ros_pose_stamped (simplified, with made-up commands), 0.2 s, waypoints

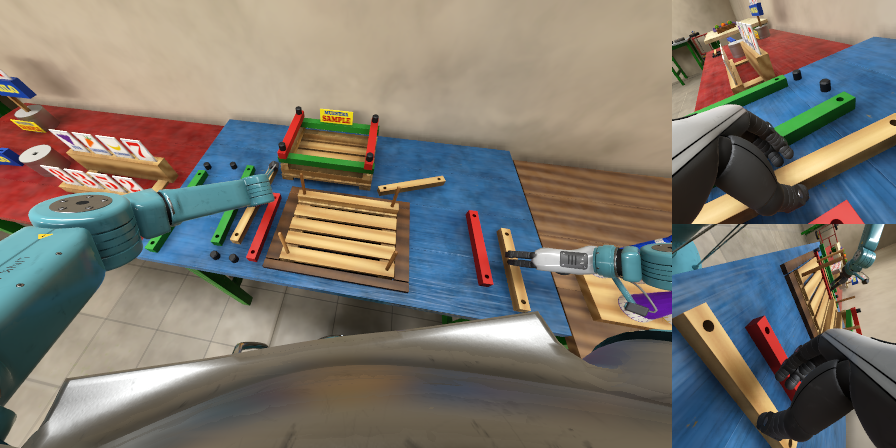R 280 -527 57, 39 -13 -91, 31 95 0, 41, tips 15 19 125, 21 74 126, 4 75 125. L 611 197 29, 39 -15 -91, -34 -94 0, 34, tips 15 -23 124, 21 -71 125, 4 -73 125. Base. Camera 117 -9 609, 52 -7 -85, -13 -99 0
right_pose: {position: {x: 0.2802, y: -0.5268, z: 0.0569}, orientation: {x: 0.155, y: 0.966, z: -0.034, w: 0.206}}
right_gripper: {position: 0.0406}
right_thumb: {thumb_x: 0.0152, thumb_y: 0.0189, thumb_z: 0.1246}
right_index: {index_x: 0.0210, index_y: 0.0743, index_z: 0.1256}
right_middle: {middle_x: 0.0042, middle_y: 0.0746, middle_z: 0.1249}
left_pose: {position: {x: 0.6106, y: 0.1974, z: 0.0294}, orientation: {x: 0.962, y: -0.170, z: 0.212, w: 0.038}}
left_gripper: {position: 0.0339}
left_thumb: {thumb_x: 0.0151, thumb_y: -0.0232, thumb_z: 0.1241}
left_index: {index_x: 0.0209, index_y: -0.0715, index_z: 0.1253}
left_middle: {middle_x: 0.0040, middle_y: -0.0726, middle_z: 0.1250}
base: {forward: 0.0000, left: 0.0000, turn_left: 0.000}

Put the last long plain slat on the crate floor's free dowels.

right_pose: {position: {x: 0.2803, y: -0.5268, z: 0.0571}, orientation: {x: 0.154, y: 0.966, z: -0.034, w: 0.205}}
right_gripper: {position: 0.0409}
right_thumb: {thumb_x: 0.0147, thumb_y: 0.0188, thumb_z: 0.1238}
right_index: {index_x: 0.0210, index_y: 0.0750, index_z: 0.1248}
right_middle: {middle_x: 0.0042, middle_y: 0.0746, middle_z: 0.1248}
left_pose: {position: {x: 0.6105, y: 0.1964, z: 0.0194}, orientation: {x: 0.962, y: -0.170, z: 0.212, w: 0.038}}
left_gripper: {position: 0.0275}
left_thumb: {thumb_x: 0.0151, thumb_y: -0.0262, thumb_z: 0.1241}
left_index: {index_x: 0.0209, index_y: -0.0665, index_z: 0.1253}
left_middle: {middle_x: 0.0040, middle_y: -0.0686, middle_z: 0.1250}
base: {forward: -0.0001, left: 0.0000, turn_left: 0.000}
